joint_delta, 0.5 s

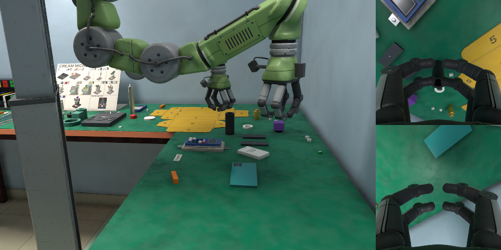R joints 32 -6 70 54 105 165 47, 450 -429 200, 0 0 -100, 90 44 0, 14, tips 18 -15 130, 18 15 130, -18 14 130, -18 -14 130. L joints -18 -1 50 59 48 -135 -4, 523 62 111, 5 2 -100, -32 95 0, 10, tips 18 13 130, 18 -13 131, -18 -13 131, -18 12 130. Torso joints 713. Base. Camera -1 -1049 398, 32 91 -27, 94 -34 -3

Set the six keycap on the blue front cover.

R500500501500500500500501t500499500i500500500m500500500r500500500 L557557539362468536894501t500500500i500500500m500500500r500500500 B500500500
